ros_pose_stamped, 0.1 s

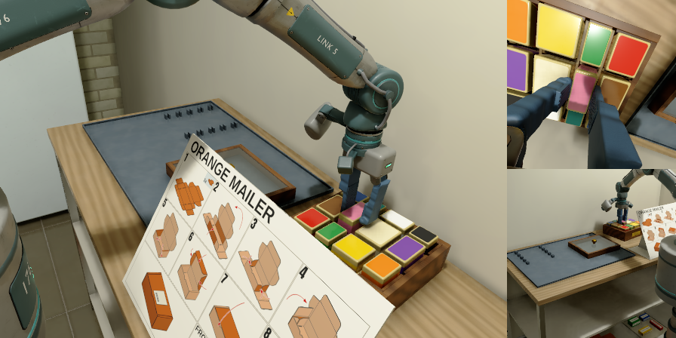R 743 -61 96, 1 -1 -100, -26 97 -1, 33. Base. Camera 282 -563 565, 38 77 -51, 91 -42 4
pose: {position: {x: 0.7425, y: -0.0605, z: 0.0959}, orientation: {x: -0.131, y: 0.991, z: -0.006, w: 0.005}}
gripper: {position: 0.0327}
base: {forward: 0.0000, left: 0.0000, turn_left: 0.000}

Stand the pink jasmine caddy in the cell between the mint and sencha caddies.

pose: {position: {x: 0.7415, y: -0.0606, z: 0.0941}, orientation: {x: -0.131, y: 0.991, z: -0.006, w: 0.003}}
gripper: {position: 0.0234}
base: {forward: 0.0000, left: -0.0003, turn_left: 0.000}
